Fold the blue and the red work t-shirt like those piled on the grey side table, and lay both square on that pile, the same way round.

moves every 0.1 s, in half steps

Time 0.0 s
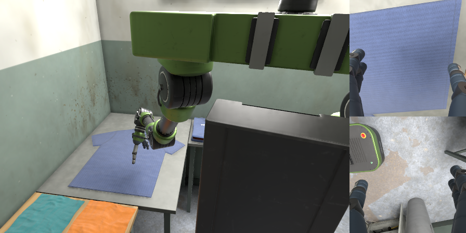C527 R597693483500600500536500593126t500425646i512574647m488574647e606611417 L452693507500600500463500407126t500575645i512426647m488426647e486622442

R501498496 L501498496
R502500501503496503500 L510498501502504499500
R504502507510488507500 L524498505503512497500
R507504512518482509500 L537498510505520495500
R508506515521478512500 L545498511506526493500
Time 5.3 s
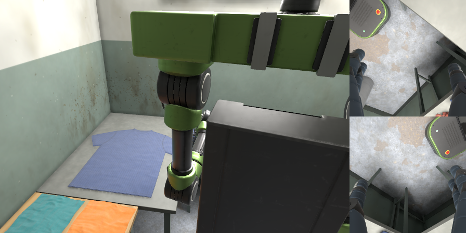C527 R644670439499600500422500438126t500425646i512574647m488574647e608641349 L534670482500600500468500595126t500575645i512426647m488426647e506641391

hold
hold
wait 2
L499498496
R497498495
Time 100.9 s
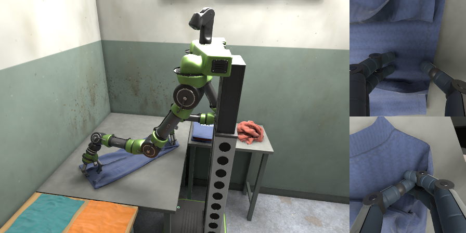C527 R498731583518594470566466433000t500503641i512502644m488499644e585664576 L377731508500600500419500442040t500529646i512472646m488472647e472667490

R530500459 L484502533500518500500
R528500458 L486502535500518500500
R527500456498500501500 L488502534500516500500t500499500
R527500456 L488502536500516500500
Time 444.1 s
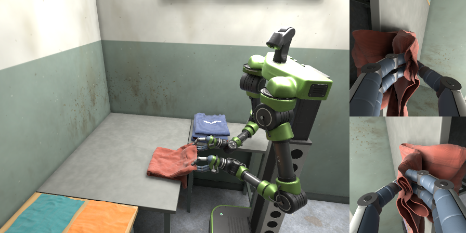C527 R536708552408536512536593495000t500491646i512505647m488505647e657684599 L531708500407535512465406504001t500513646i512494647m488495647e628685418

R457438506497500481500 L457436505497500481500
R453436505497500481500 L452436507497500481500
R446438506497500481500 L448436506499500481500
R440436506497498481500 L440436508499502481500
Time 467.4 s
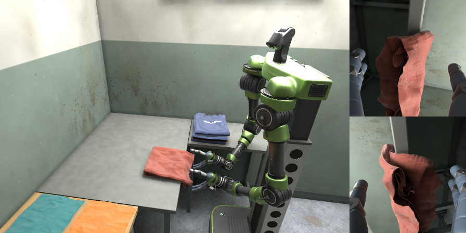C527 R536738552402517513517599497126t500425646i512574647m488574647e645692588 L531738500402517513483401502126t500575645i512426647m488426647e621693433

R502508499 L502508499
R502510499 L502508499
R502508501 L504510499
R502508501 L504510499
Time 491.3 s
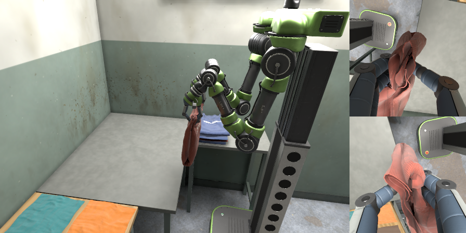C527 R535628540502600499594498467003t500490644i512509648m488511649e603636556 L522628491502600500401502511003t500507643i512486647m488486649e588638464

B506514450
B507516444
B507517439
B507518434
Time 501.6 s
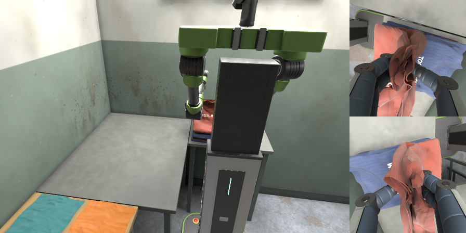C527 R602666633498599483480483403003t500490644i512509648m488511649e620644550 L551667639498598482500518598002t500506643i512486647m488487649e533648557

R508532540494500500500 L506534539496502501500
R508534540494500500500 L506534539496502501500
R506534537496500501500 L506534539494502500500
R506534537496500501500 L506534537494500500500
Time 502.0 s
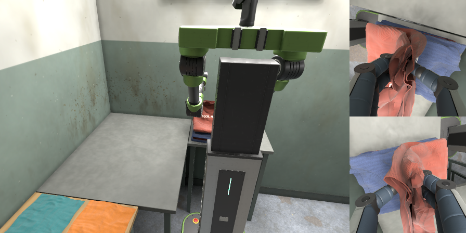C527 R603672640498598479481479404003t500490644i512509648m488511649e620641554 L552672646497598479500521598002t500506643i512486647m488487649e534645562

R506534537495500503500 L506534537494500500500
R507534535493500502500 L505536535496500501500
R507536535 L505536535496502501500
R507536535496500501500 L505536533496502501500
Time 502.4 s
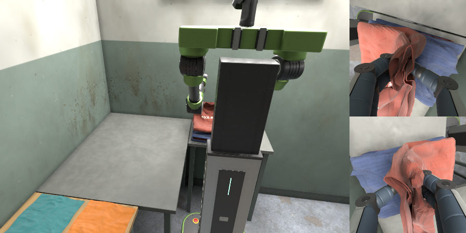C527 R604678646497597476481476405003t500490644i512509648m488511649e620638559 L553678652497597476500524597002t500506643i512486647m488487649e535642567

R506534531496500501500 L506534531496502501500
R504524522 L504524522
L503512513498500499500
L501504502
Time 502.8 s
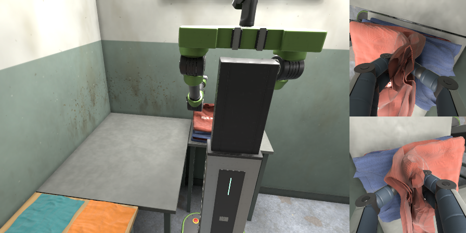C527 R604682650497596474482474405003t500491644i512509648m488511649e620635563 L554683656496596473501527596002t500506643i512486647m488487649e536640571

R501500498500500500500
hold
hold
hold
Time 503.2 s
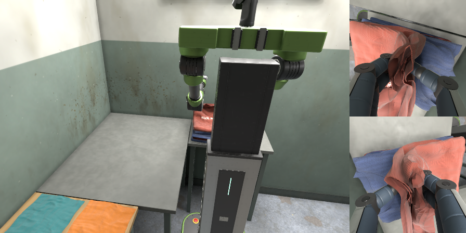C527 R604682650497596474482474405003t500491644i512509648m488511649e620635564 L554683656497596473501527596002t500505643i512486647m488487649e536640571

hold
hold
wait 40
R501502502 L501502502
R502508507 L502508509
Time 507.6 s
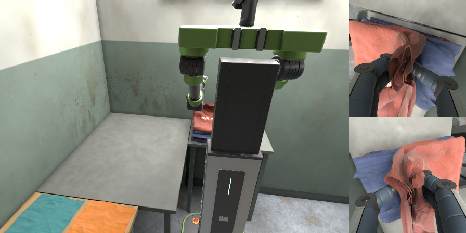C527 R604683650497596474482474405003t500491644i512509648m488511649e620635564 L554683656497596473501527596002t500505643i512486647m488487649e536640571

R504516516 L502516515
R505522520 L503522519
R506528524 L502528523500502500500
R506532524500498500500 L503532526
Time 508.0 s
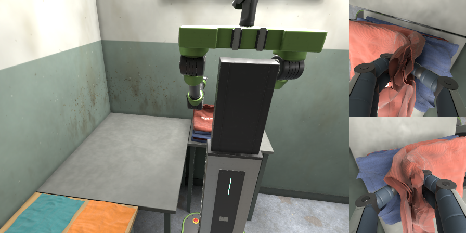C527 R605686653497596473482473405003t500491644i512509648m488511649e620632566 L554686659497596473501527596002t500505643i512486647m488487649e536638573

R506536524 L503536526500502500500
R506538524 L504538524500502500500
R507540521 L504540522
R507538521 L505540520
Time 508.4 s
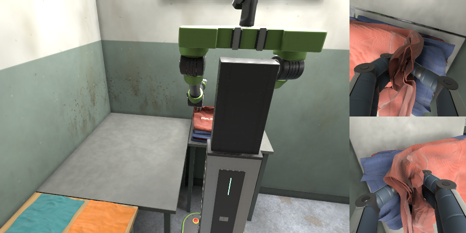C527 R606692658497596473483473405003t500491644i512509648m488511649e620629570 L555692664496596472502528596002t500505643i512486647m488487649e537635577

R506538516 L503538518500502500500
R504534514 L502536515
R504530509 L501530511501504498500
R504524507 L502524507
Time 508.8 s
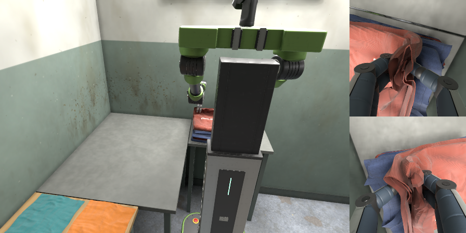C527 R606698660497596473483473405003t500491644i512509648m488511649e620624574 L555699667496596472502528596002t500505643i512486647m488487649e538632581

L501514502
hold
L501502498
hold
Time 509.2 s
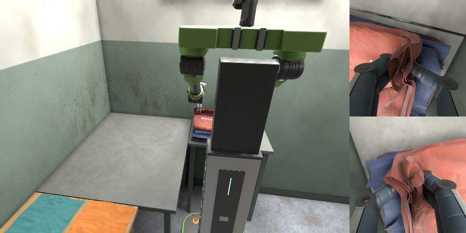C527 R607700661497596473483473405003t500491644i512509648m488511649e620623575 L555700667497596472503528596002t500505643i512486647m488487649e538631581

R501498496
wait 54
Rt500529483i500472485m500471484 L501498498502500501500t500474485i500526487m500529485
R502496499t500520489i500482490m500480489 Lt500484491i500518491m500520489
R502496499502500501500t500500498i500501497m500499496 L500498500t500504500i500502497m500503496
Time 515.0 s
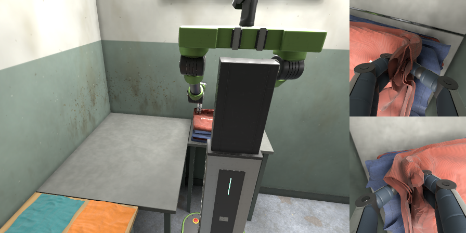C527 R607700661497596473483473405003t500490644i512510648m488511649e620623575 L555701668497596473503527596002t500505643i512486648m488486649e538631581

R502496501t500485501i500514499m500512498 L500498500502500501500t500519502i500491499m500490498
R502498501504500501500t500482501i500515498m500514498 L501498502504500499500t500521502i500489499m500489498
R502498501504500499500t500483501i500515499m500514499 L501496502t500520502i500488500m500487499
R502496501506500500500t500493501i500507500m500507500 L501496502506500500500t500509501i500494500m500494500
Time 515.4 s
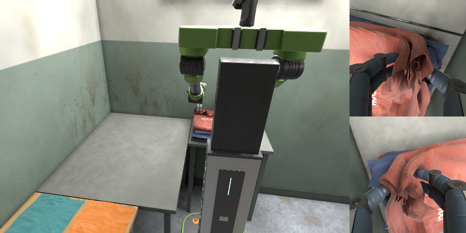C527 R607700662497597475483475405032t500474645i512523646m488524646e620623575 L555701668497597474503526597032t500525645i512476646m488476646e538631581

R501496502t500499500m500502500 L501496502t500501500i500498500m500498500
R501496502504500499500i500499500 L501498502506500500500i500501500
R501496502504500499500i500499500m500499500 L501496502t500491498i500507499m500506499
R501498502504500499500t500501500 L501498502504500499500t500484495i500513497m500512497
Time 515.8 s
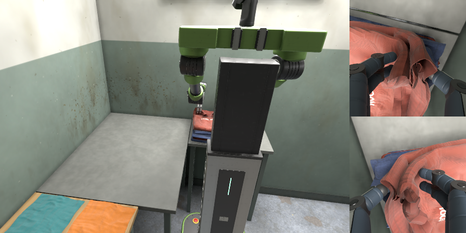C527 R607700663498597477483477404036t500473645i512526646m488526646e620624575 L556701669497597477503523597033t500526645i512476646m488475646e538632580

R502498501504500499500 L501496502504500499500t500483494i500514496m500514496
R502498501 Lt500491497i500508498m500509498
R500496500504500499500 L500496500t500499501i500502500m500503500
R500494500 L500496500504500499500t500503503i500499502m500499502
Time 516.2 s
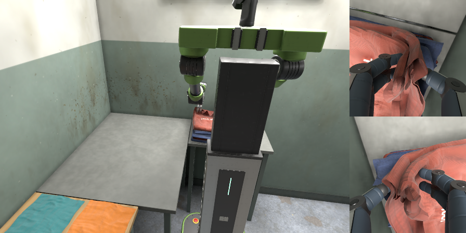C527 R607700664498598479483479404035t500474645i512525646m488525646e620625574 L556700670497598479503521598009t500513641i512486644m488486643e537632580

R500494500506500500500t500504499i500497499m500497499 L499494502506500500500t500503503i500499502m500498502
R502492501506500500500t500508498i500494499m500494499 L501492502506500500500t500503502m500498502
R502490501508500500500t500509498i500493499m500493499 L501488502508500500500i500500501
R501484502511500499500t500505499 L501486502509500498500
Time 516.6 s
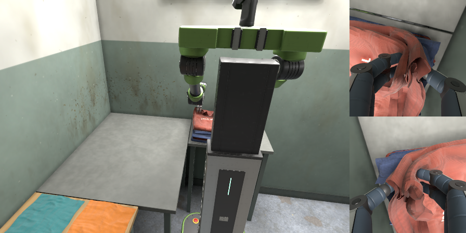C527 R607699664498598482483482403024t500480644i512521645m488521645e620626573 L556699671497598482504518598015t500517644i512485646m488484646e537633579

R501482502511500499500i500498500m500498500 L501484502511500499500
R501480502513500499500t500500501 L501480502513500497500t500501501
R501478502513500499500t500499501 L501478502513500497500
R501474502515500498500i500501501m500501501 L501474502515500498500
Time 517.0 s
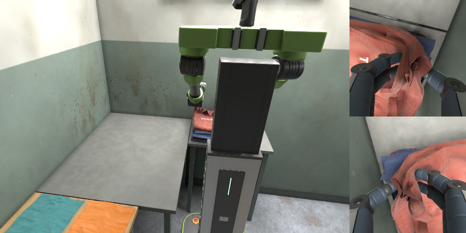C527 R607696665499599489483488402021t500481644i512519645m488519645e621630569 L556697672499599488504512599017t500518645i512484646m488484646e537636576

R500472500515500498500t500499501 L501470502515500498500
R500466500515500498500 L499466502517500499500
R501464498515500498500 L500464500515500498500
R501462498515500498500i500499500 L501460498515500500500
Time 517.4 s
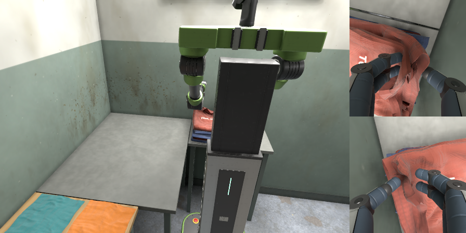C527 R607692666500600497483497402023t500480645i512520646m488520646e621633565 L556692673500600496504504600017t500518645i512484646m488484646e536639572

R501462496513500497500t500494500i500505500m500505500 L499460496513500499500
R501458496511500499500 L499458496511500499500
R500458494511500499500 L500458494511500499500
R500458492508500500500 L500458492509500498500
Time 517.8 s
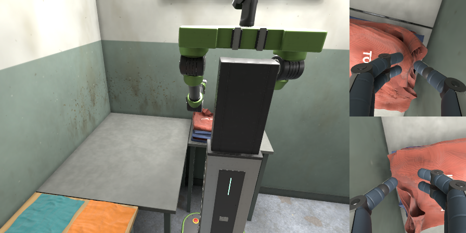C527 R607686666501600503483503402033t500475645i512524646m488524646e621636562 L556686672500600503504497600017t500518645i512485646m488484646e535641569

R501458490508500500500 L501460490508500500500t500508500i500491500m500492500
R501460490506500500500 L501460490506500500500i500490500m500491500
R499462489506500500500 L501462490506500500500
R499464489 L501464490
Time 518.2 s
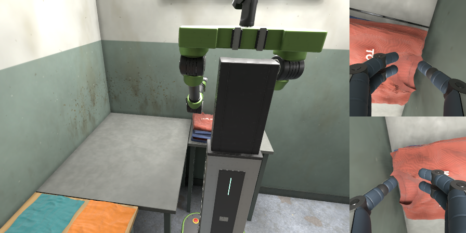C527 R607680665501600507483507402034t500474645i512525646m488525646e621638559 L556680671501600507504493600032t500525645i512476646m488476646e535642567

R499468489504500499500 L499468489
R501472490 L500472492
R500476492 L500476492502500501500
L500482494
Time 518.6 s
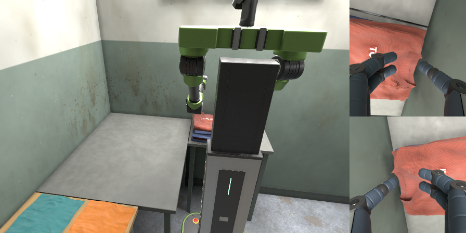C527 R607675664501600509483509402034t500474645i512525646m488525646e621639558 L556676670501600508504492600034t500526645i512475646m488475646e535643566

hold
hold
hold
hold
R501492488t500491500i500509500m500509500 L499494489t500509500i500491500m500491500
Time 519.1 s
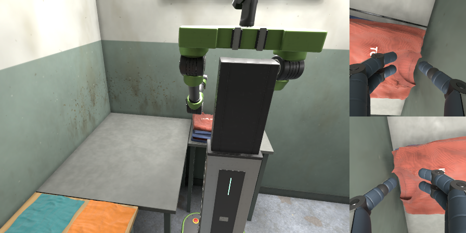C527 R607674664501600509483509402034t500474645i512525646m488525646e621639558 L556675670501600509504491600034t500526645i512475646m488475646e535643566

R502486480t500482500i500517500m500517500 L499488481t500517500i500483500m500483500
R502480469500502500500t500476500i500524500m500524500 L497482472500498500500t500524500i500476500m500476500
R504476464t500473500i500527500m500527500 L495476465t500527500i500473500m500473500
R506474458t500475500i500525500m500526500 L495474459501496498500t500527500i500475500m500472500
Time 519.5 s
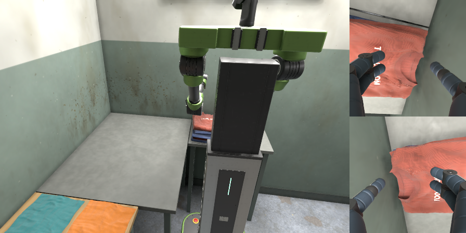C527 R607672660501600509482509402080t500451646i512548647m488548647e621641556 L555673667501600509503491600080t500549646i512452647m488452647e535644564

R507472454500502500500t500474500i500526500m500522501 L494470455t500522501i500478501m500478501
R506470450 L493470450498496499500
R506468443498504499500i500510499m500510499 L492468446498494499500t500509499i500489499m500491499
R507466440 L492466442m500495499
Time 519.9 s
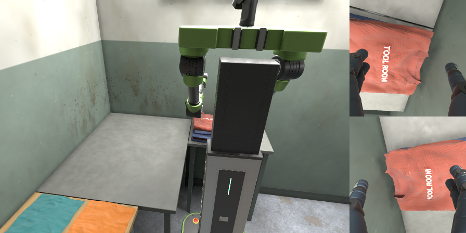C527 R608668653501600509481509402126t500425646i512573647m488570648e622644551 L554668660501600509501491600125t500572647i512429648m488429647e534647560

R508466436m500504499 L491466437498494499500
R509464432498504501500 L489464435
R508466427 L490464431498494501500
R509464426498504501500 L489464428498494501500
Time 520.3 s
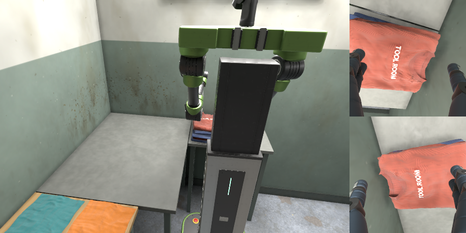C527 R609662643501600509479509403126t500424646i512574647m488574647e623647546 L552663650501600508498492600126t500575645i512426647m488426646e533649554

R507466423 L490466424498494501500
R507466423498504499500 L488466424498494499500
R508470421498504499500 L489468422498494499500
R508470419496504501500 L489468422496494499500
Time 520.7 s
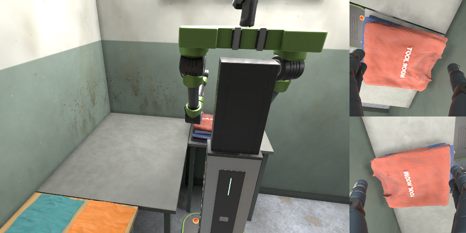C527 R610657631501600508477508403126t500424646i512574646m488574647e624650539 L550658639501600507495493600126t500575645i512426647m488426646e532652548

R508472419496504501500 L491470423496494501500
R508472419496504501500 L491472423496494501500
R508474421496504501500 L490474424496494501500
R507476423496504501500 L490476424
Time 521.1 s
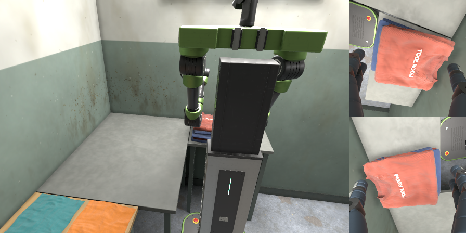C527 R611653619501600506475506403126t500425646i512574646m488574647e625652533 L549654627500600506491494599126t500575645i512426647m488426646e531653542

R507478425496504501500 L490476426496496501500
R508480427496504501500 L488478430494496500500
R507480431496504501500 L490480433494496500500
R508482436494504500500 L491484437494496500500
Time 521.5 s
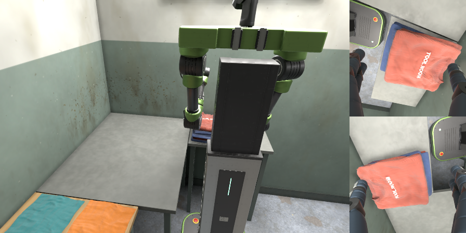C527 R612650608500600504473504404126t500425646i512574646m488574647e626654528 L547650616500600503489497599126t500575645i512426647m488426646e530655538

R506484441 L493486442496496501500
R505488445 L494486448496496501500
R504490449496502499500 L493488452
R504490455 L494490457
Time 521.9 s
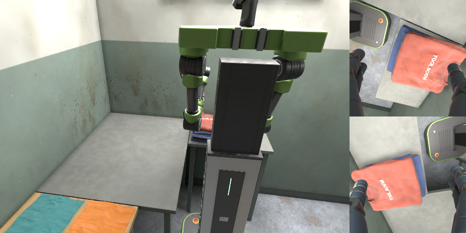C527 R613648599500600502472502404126t500425646i512574646m488574647e626655524 L546648608500600501487499599126t500575645i512426647m488426646e529655534

R503492461496502499500 L496492463498498499500
R501494473498502501500 L497494474
hold
hold
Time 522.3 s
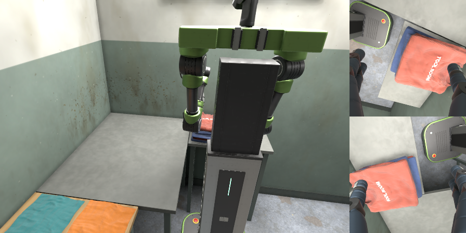C527 R613647595500600501471501404126t500425646i512574646m488574647e627655522 L545647604500600501486499599126t500575645i512426647m488426646e528656532

hold
hold
hold
hold
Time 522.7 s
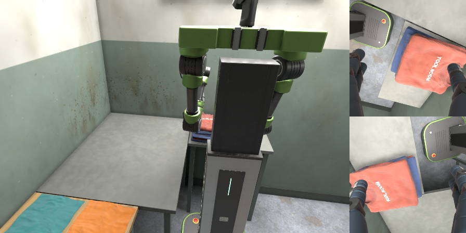C527 R613647595500600501470501404126t500425646i512574646m488574647e627655522 L545647604500600500486500599126t500575645i512426647m488426646e528656532

hold
R501500498
hold
hold
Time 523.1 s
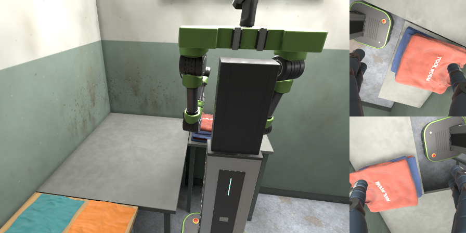C527 R613647595500600501471501404126t500425646i512574646m488574647e627655522 L545647604500600500486500599126t500575645i512426647m488426646e528656532

hold
hold
hold
hold
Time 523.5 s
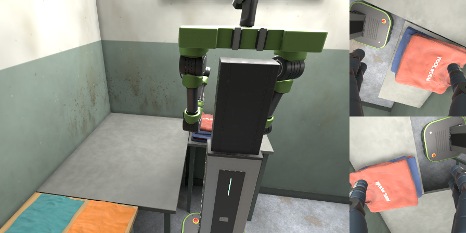C527 R613647595500600501471501404126t500425646i512574646m488574647e627655522 L545647604500600500486500599126t500575645i512426647m488426646e528656532

done
